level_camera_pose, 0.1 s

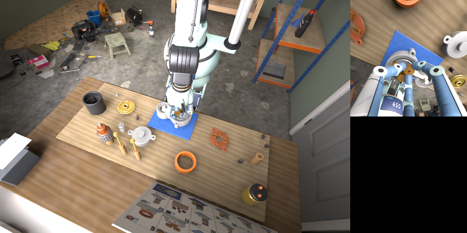R 33 536 388, -1 100 1, -94 -1 35, 18, tips 0 -15 147, 15 7 147, -18 10 147. Base. Camera 1438, 3 82 57, 100 -4 0
R508634347499600501406499535018t500500500i500500500m500500500 B500500500

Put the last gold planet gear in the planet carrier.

R508634347499600501406499535022t500498500i503502500m497502500
